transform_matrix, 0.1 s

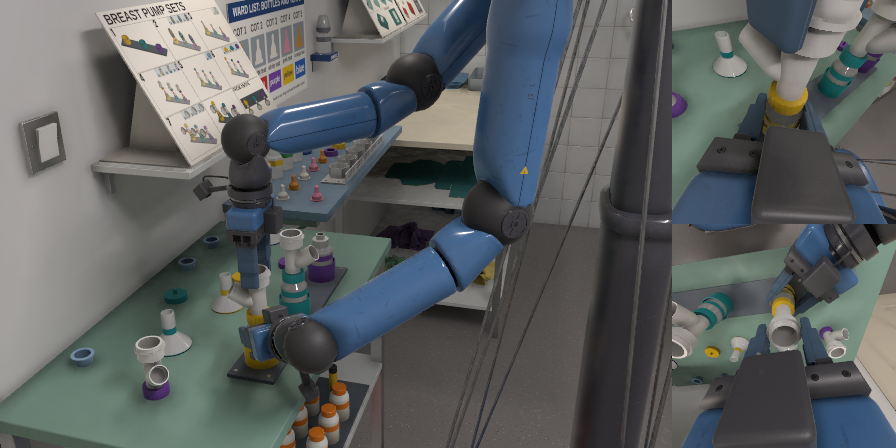R 468 240 994, 0 1 -100, -5 100 1, 45. L 466 241 886, 64 -66 -39, -71 -70 0, 48. Base. Camera 44 1126 1485, 28 -88 -39, -95 -30 -2
right matrix: -0.999 -0.054 0.004 0.468 -0.054 0.999 0.006 0.240 -0.005 0.005 -1.000 0.994; gripper: 0.045
left matrix: 0.277 -0.715 0.642 0.466 -0.277 -0.699 -0.659 0.241 0.920 0.004 -0.392 0.886; gripper: 0.048
base: 0.000 0.000 0.000

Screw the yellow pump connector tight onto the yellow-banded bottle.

right matrix: -0.931 0.365 0.006 0.467 0.365 0.931 0.003 0.241 -0.005 0.005 -1.000 0.991; gripper: 0.035
left matrix: 0.272 -0.716 0.643 0.466 -0.280 -0.698 -0.659 0.240 0.921 -0.001 -0.390 0.885; gripper: 0.037
